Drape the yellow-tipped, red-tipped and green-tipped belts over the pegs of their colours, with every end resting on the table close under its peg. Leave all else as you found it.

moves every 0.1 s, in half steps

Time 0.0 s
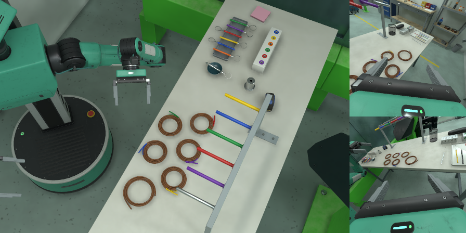C563 R361843366590543509500520402110e257893375 L455838435503545411400496495110e471891531

R496498501 L496498501
R496496501 L498494500
R498488500e500490500 L499486502e500488500
R499476502e500478502 L499476502e498478500
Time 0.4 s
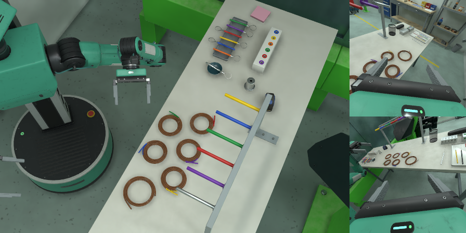C563 R361842366590543509500520402110e257892374 L456836435503545411400496495110e472890531

R497466503e500468502 L497466503e498468500
R497458503e502460500 L496456501e502458500
R498448500e503452497 L496446501e506446499
R498442500e505448495 L496442501e508442500
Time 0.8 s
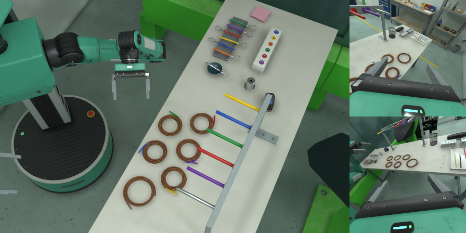C563 R361832366590543509500520402110e257884374 L455827435503545411400496495110e472881531

R497450503e501454498 L497450503e504450501
R497458503e500460500 L499458502e500460500
R498460500e500462500 L498460500e500462500
R498460500e500462500 L496460501e500460500
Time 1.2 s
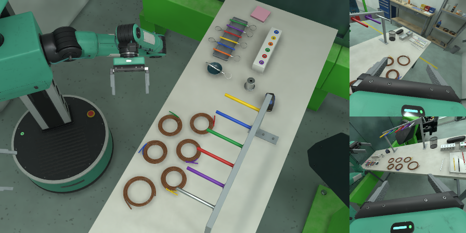C563 R361823366590543509500520402110e258874374 L456817435503545411400496495110e473872531

R496460501e500462502 L496460501e498462500
R497456503e500458502 L497454503e500456500
R497452503e502456500 L497450503e502452500
R497456503e500458500 L497456503e500456502
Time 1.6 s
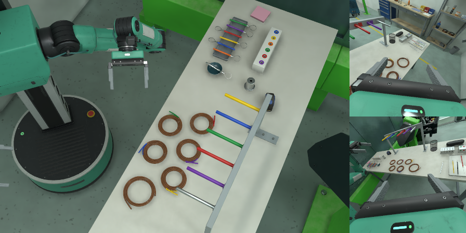C563 R361813366590543509500520402110e258865374 L455808435503545411400496495110e473862531

R498458500e500460500 L496458501e500460502
R498458500e500460500 L496456501e500458500
R496458501e500460502 L498456500e500458500
R496456501e500458502 L498456500e498458500
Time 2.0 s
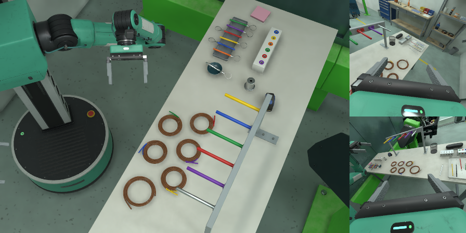C563 R361805366590543509500520402110e258856374 L456799435503545411400496495110e473853531

R497454503e500456500 L497454503e500456500
R497454503e500456500 L497454503e500456502
R496454501e500458500 L497456503e500456502
R496460501e500462502 L496460501e498460500
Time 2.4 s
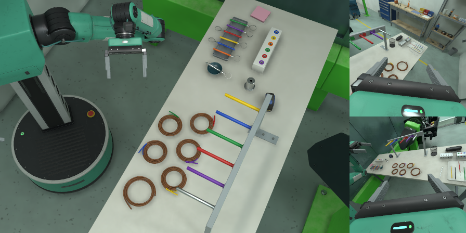C563 R361795366590543509500520402110e257847374 L456790435503545411400496495110e472844531

R498468500e497468505 L496468501e494470501
R499480502e497478505 L496478501e494480501
R497490503
hold
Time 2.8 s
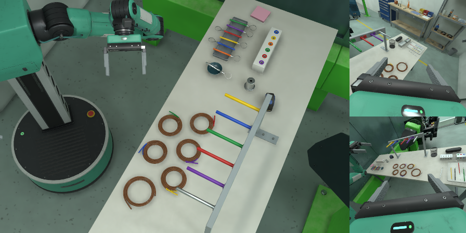C563 R361792366590543509500520402110e257842375 L455787435503545411400496495110e471840531

hold
hold
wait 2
L496496501
L493494496498504499500
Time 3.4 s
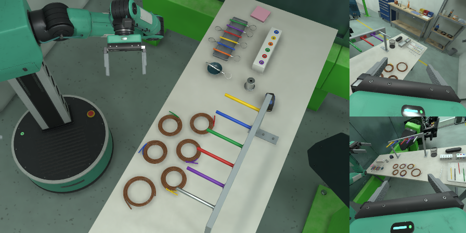C563 R361792366590543509500520402110e257842375 L455787435503545411400496495110e471840531

L484490487495508497500
L479486481495510497500e509484502
L471484476493514496500e509478504
L465482470491518496500e511478501
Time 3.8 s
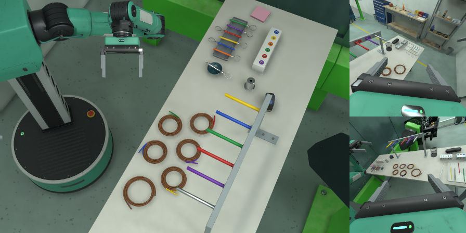C563 R361792366590543509500520402110e257842375 L452785431497541409400498502110e473837531

L460480465488522495500e512476499
L455476462486524495500e514470498
L448476460485526498500e514468498
L443474457483526498500e516464498
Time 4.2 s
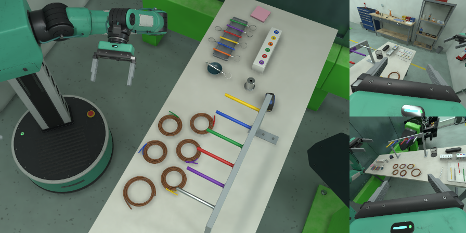C563 R361792366590543509500520402110e257842374 L444781424485534407401502517110e476831531

L442474457481526499500e516460498
L442472457479526499500e517458496
L442472457476526502500e516456496
L446474458474524505500e514452498
